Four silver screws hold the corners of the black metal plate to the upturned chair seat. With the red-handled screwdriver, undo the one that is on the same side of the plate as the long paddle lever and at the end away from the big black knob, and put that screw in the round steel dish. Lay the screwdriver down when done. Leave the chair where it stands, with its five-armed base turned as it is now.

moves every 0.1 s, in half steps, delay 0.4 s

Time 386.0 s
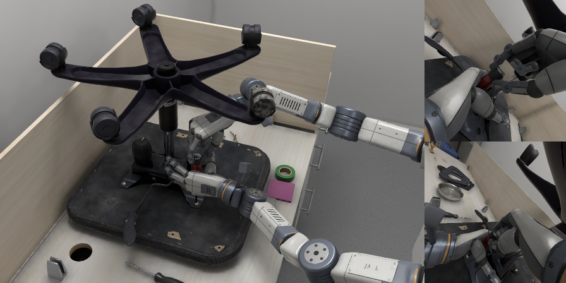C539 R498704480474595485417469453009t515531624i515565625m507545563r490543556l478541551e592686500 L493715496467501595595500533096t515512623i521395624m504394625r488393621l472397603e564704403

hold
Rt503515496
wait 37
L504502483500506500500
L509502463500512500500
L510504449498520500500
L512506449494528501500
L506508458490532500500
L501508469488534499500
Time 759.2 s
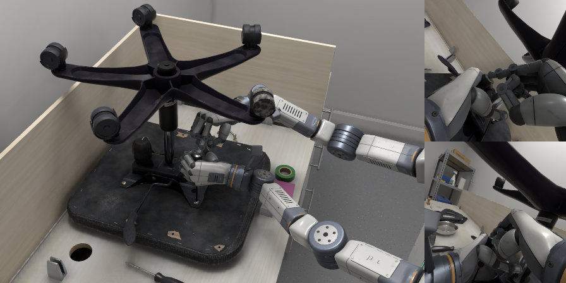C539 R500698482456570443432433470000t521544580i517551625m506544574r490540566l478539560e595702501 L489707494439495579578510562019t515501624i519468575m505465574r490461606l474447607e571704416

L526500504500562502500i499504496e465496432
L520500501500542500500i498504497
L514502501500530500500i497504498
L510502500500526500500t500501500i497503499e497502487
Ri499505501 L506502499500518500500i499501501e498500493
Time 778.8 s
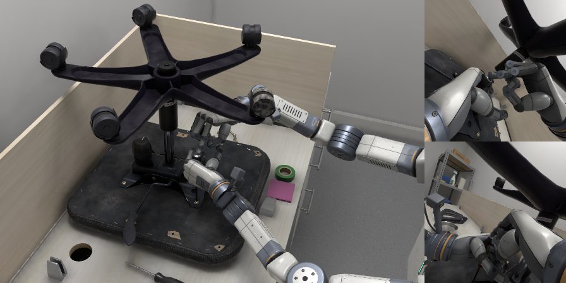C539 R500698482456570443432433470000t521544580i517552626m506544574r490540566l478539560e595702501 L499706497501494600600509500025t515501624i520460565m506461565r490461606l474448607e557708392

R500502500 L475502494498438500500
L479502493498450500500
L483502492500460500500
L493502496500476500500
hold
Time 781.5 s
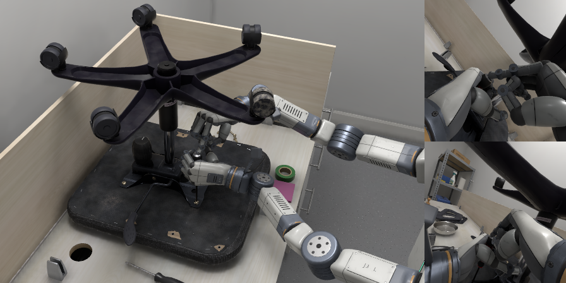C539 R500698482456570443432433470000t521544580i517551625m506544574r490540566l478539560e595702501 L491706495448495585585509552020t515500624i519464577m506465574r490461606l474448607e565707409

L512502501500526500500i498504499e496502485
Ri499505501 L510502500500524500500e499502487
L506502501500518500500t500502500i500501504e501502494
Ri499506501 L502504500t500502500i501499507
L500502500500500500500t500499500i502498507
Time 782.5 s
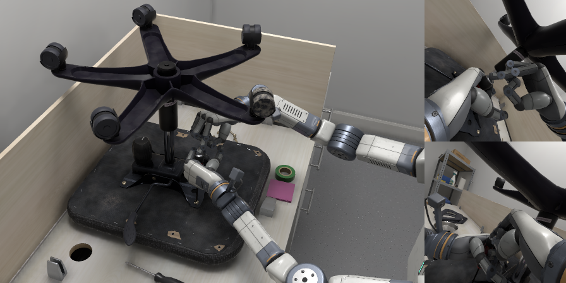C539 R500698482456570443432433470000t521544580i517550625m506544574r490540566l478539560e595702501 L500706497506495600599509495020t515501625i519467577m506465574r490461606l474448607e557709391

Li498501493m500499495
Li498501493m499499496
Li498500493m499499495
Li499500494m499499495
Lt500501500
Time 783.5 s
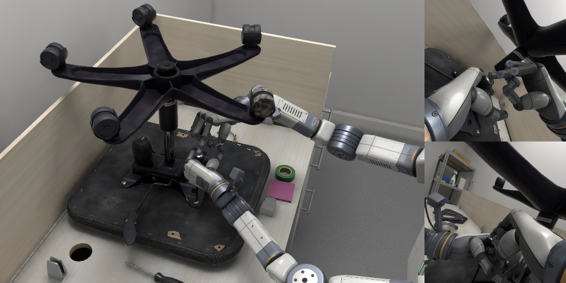C539 R500698482456570443432433470000t521544580i517551625m506544574r490540566l478539560e595702501 L500706497506495600599509495021t515501625i518465567m505465566r490461606l474448607e557709391

L492500500502478500500
R500502502 L489500502500474500500
L487500503498470501500
L480500499500452502500e512488542
L472502495500434500500e528488573
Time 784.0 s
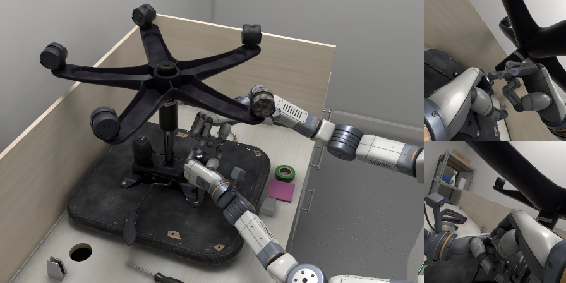C539 R500698482456570443432433470000t521544580i517551625m506544574r490540566l478539560e595702501 L499706497498494600600509503019t515499625i518465566m506464567r490461606l474448607e557709392

Ri499502500 L475502494500438500500
L481502493500450500500
L485502494500460500500
L493502496500474500500
hold
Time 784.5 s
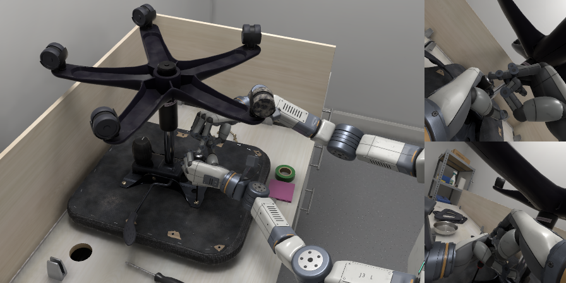C539 R500698482456570443432433470000t521544580i517551625m506544574r490540566l478539560e595702501 L493706496459495591591510541019t515499625i518465565m506463567r490461606l474448607e560707401

R499504498
hold
Lt500501500i500502503m500501505
Ri499504501 Lm500500507
Li500501504m500499508
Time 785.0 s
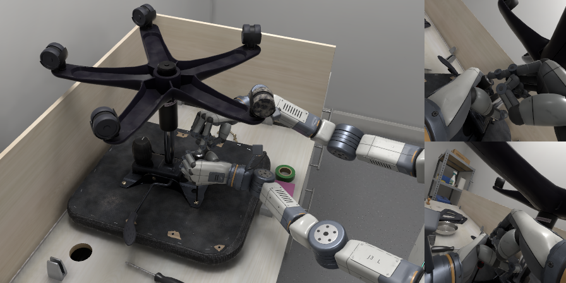C539 R500698482456570443432433470000t521544580i517550625m506544574r490540566l478539560e595702501 L489706494438495579578510562020t515499625i518465565m506463567r490461606l474448607e570704416

Li500501504m500501505
Ri499503500 Lm500503502
Lt500501500i500502502m500503500
Li499503502m500502499
Lt500499500
Lm500500499
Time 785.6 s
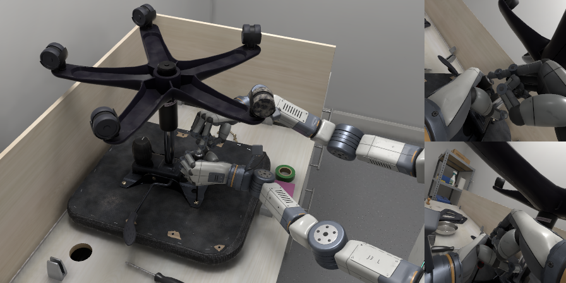C539 R500698482456570443432433470000t521544580i517551625m506544574r490540566l478539560e595702501 L489706494439495579578510562020t515500625i518467570m506464575r490461606l474448607e570704416

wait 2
L505500503500516500500
Ri499504501 L511498507500534500500
L516498504500548500500i501499500
L525498508502566500500
L526500504500564500500i501499499
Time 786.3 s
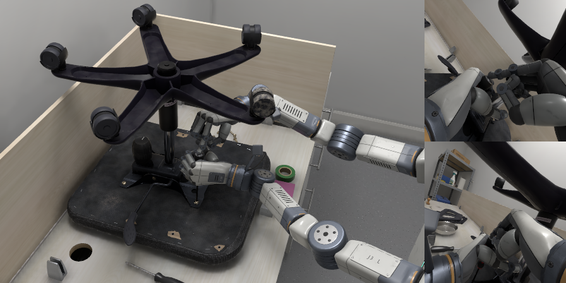C539 R500698482456570443432433470000t521544580i517550625m506544574r490540566l478539560e595702501 L490706495440495580579510560016t515499625i518471573m506466574r490461606l474448607e570704416

L516502500498540500500
Ri500502500 Li499500499
Li498501500
Ri500502500 L500500500500500500500
L502500500500508500500i498502501
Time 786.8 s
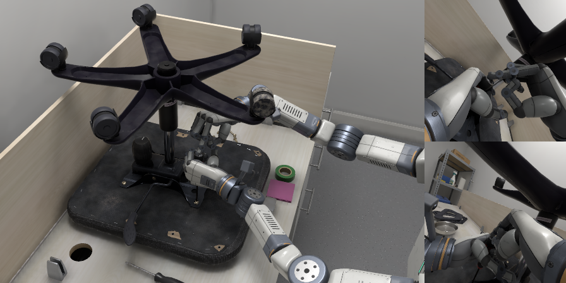C539 R500698482456570443432433470000t521544580i517551625m506544574r490540566l478539560e595702501 L497706497486495599599509514016t515499625i519469572m506466574r490461606l474448607e557708394

Ri499503500 L506500499500516500500i499502501
L509502498500522500500i500501501e497504489
L510502500500524500500i502500501e498504491
L506504499500516500500i503498500
Li503497500
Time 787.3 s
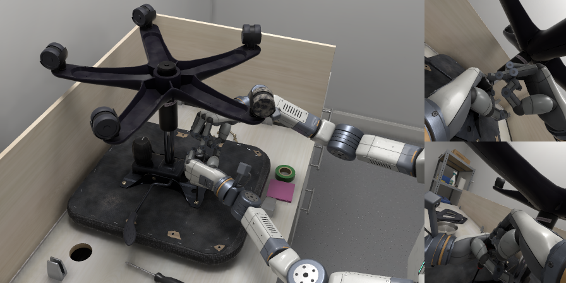C539 R500698482456570443432433470000t521544580i517550625m506544574r490540566l478539560e595702501 L498706497492495600599509509015t515499625i517471573m506466574r490461606l474448607e557708393

Ri499504501 Li502497499
Li500498499
Li498500498
R500502500 Li498497499m500498497
Ri499502500 Li499496500m500499495
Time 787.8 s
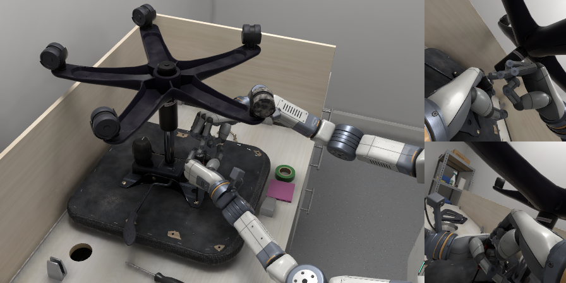C539 R500698482456570443432433470000t521544580i517550625m506544574r490540566l478539560e595702501 L500706497505495600599509495016t515499625i520468573m506466574r490461606l474448607e557709391

R498504500 Li500495502m500499495
Li502495502m500499496
Li502498499m500498497
R500502500 Li501499496m500498497
Li501501493m500498497
Lt500502499i501501493m500497497
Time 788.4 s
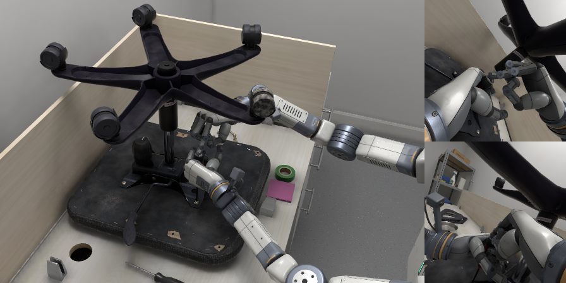C539 R500698482456570443432433470000t521544580i517551625m506544574r490540566l478539560e595702501 L500706497505495600599509495020t515499625i518464573m506465569r490461606l474448607e557709391

L498500500t500501500i501500493m499497498
Li500499494
Lt500499500i499498496m499497499
Li498497499m500496499
Li498495501
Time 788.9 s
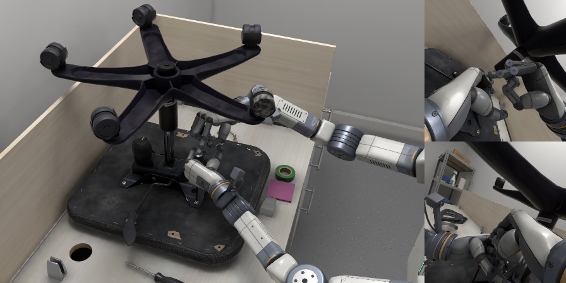C539 R500698482456570443432433470000t521544580i517551625m506544574r490540566l478539560e595702501 L500706497505495600599509495023t515500624i521463565m505462565r490461606l474448607e557709392

Lt500502500i499495502m501496500l500500501
Ri500501500 L496500499500492500500t500501500i500495502
L492500500500482500500i502496501m501497498
L492500500500476502500t500499500i503497499m501498497l501501499
L489500502500472502500
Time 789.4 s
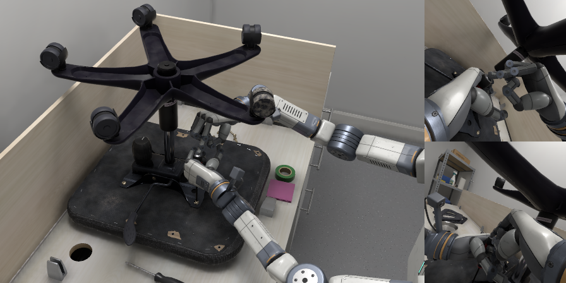C539 R500698482456570443432433470000t521544580i517551625m506544574r490540566l478539560e595702501 L500706497505495600600509496024t515500624i519460566m505461566r490461606l474447607e557709392

L482500500500454500500
L472500497500436498500e528490571
L474502496500436498500e541486584
R500504500 L481502493500448500500
L485500494500458500500
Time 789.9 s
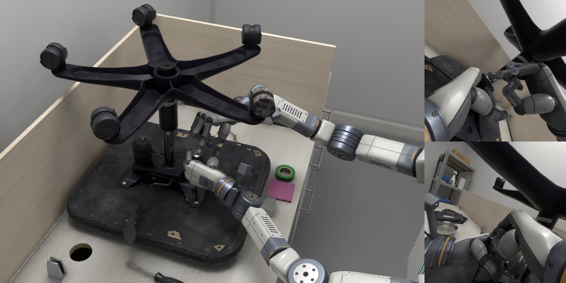C539 R500698482456570443432433470000t521544580i517551625m506544574r490540566l478539560e595702501 L497706497484495599598510517026t515500624i522458567m506460566r490461606l474448607e557708394

L493502496500476500500
Ri499502500
hold
hold
R498502500 Lt500503500i500502503m500501505l501499500
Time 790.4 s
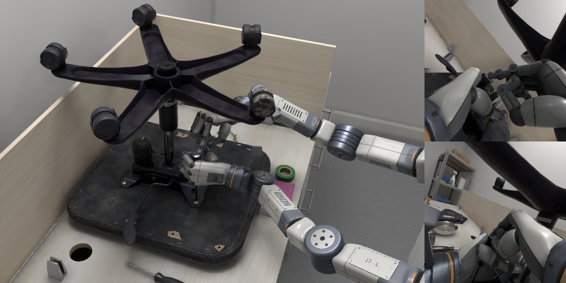C539 R500698482456570443432433470000t521544580i517550625m506544574r490540566l478539560e595702501 L489706495440495580579509561026t515500624i522458567m507460565r490461606l474448607e568705413

Lt500501500m500500507
R499504498 Lt500499500i500501503m500499507l501498500
R500504498i499504501 Lt500498500i500501504m500499507
Lt499503500m500502503l500499500
L500500502t500503500i499502503m500504501
Lt500501500i499503502m500504499l500501500
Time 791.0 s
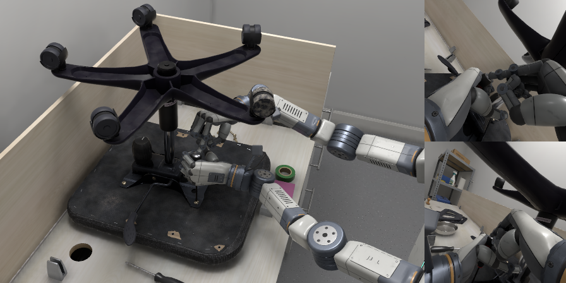C539 R500698482456570443432433470000t521544580i517549625m506544574r490540566l478539560e595702501 L489706494439495579579509561026t515502624i522459570m507460571r490461606l474447607e570704415

Lt501497500i499503500
R499502498 Lt500498500i500503498
Lt500502499i500501496
Lt499502499i501499496
Lt500499500i501497499
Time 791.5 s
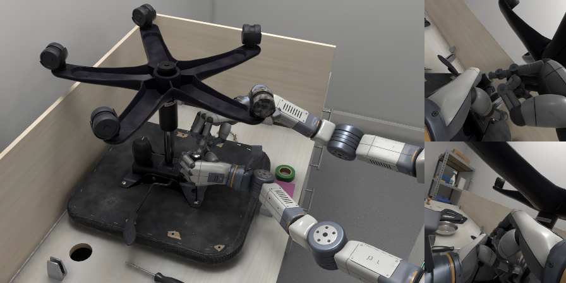C539 R500698482456570443432433470000t521544580i517550625m506544574r490540566l478539560e595702501 L489707494439495579578509561025t515503625i521461574m507463575r490461606l474446607e570704416

L502500500500502500500i501496501
L505498503500516500500t500501500i501495502
L511498505500532500500t500502500i500496503
L517498506500550500500t500499500i500499503l501501500
L525498508500566500500i499503500l501500500
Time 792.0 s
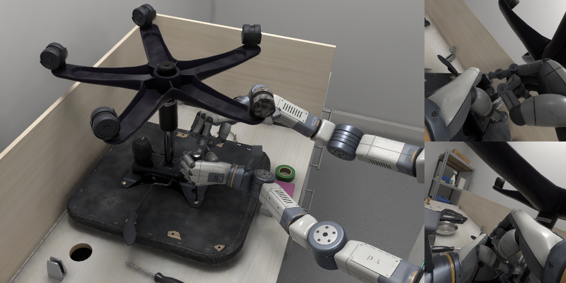C539 R500698482456570443432433470000t521544580i517550625m506544574r490540566l478539560e595702501 L489706495439495579579509561023t515501624i522462571m507464574r490461606l474447607e570704415

L526500504500562500500
L514500501500532500500t500503500i499504498
L505502503500510500500t500503500i499504498
Lt500501500i499504497
Lt500498500i500503497
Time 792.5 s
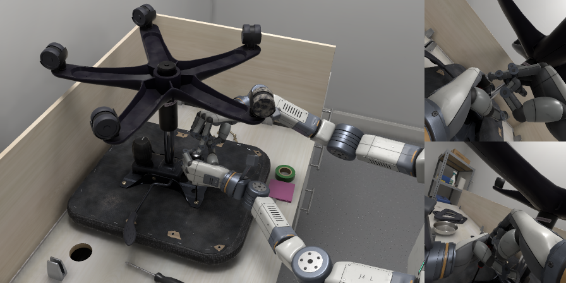C539 R500698482456570443432433470000t521544580i517550625m506544574r490540566l478539560e595702501 L494706497471495596595509530024t515501624i522459574m507464574r490461606l474448607e559708399

L500500500500500500500i501500499
L502500500500508500500t500502500i502497501
L506500499500518500500t500502500i501495502
Ri499504501 L511500498502524500500t500499500i501495502e496502485
L511500498502526500500i500495502e497504489
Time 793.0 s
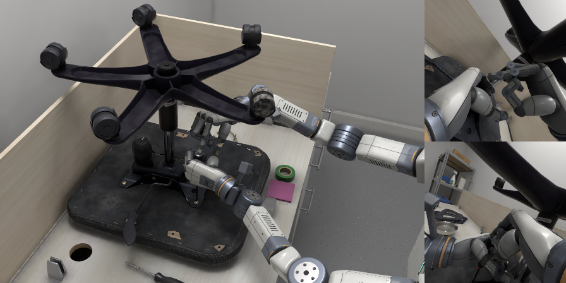C539 R500698482456570443432433470000t521544580i517549625m506544574r490540566l478539560e595702501 L497706497485495599598509515022t515502624i521464571m507464574r490461606l474447607e558708394

L506502499498520500500i499497501e499504494
R500502500i499503500 L502504500t500502500i498500500
Ri499502500 Lt500502499i498504498l500501500
Lt500499500i498505499
Lt500499500i499505499
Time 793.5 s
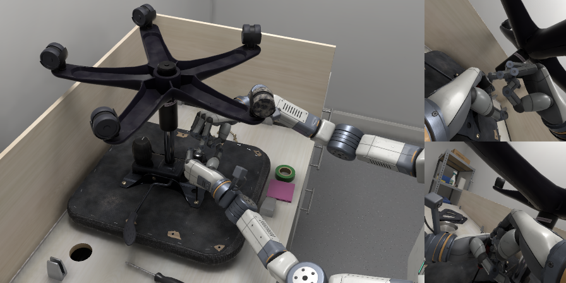C539 R500698482456570443432433470000t521544580i517551625m506544574r490540566l478539560e595702501 L500706497502494600600509499024t515501625i522459573m507464574r490461606l474447607e557708392

L500500500t500502500i499501493m499500494l501500500
Li500500493
Lt500500499i500500494m499500494
Ri499504501 Lt500497500m499499495
hold
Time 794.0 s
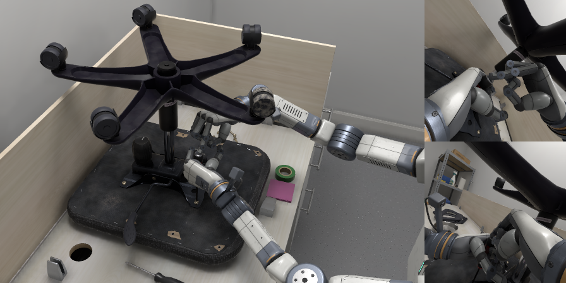C539 R500698482456570443432433470000t521544580i517550625m506544574r490540566l478539560e595702501 L500706497505495600599509495022t515501624i520462573m507464574r490461606l474448607e557709391

Lt500500501m499498496
Ri499503500 Lt500501500
Lt500499500m500498497
Lt500499500m501498497
hold
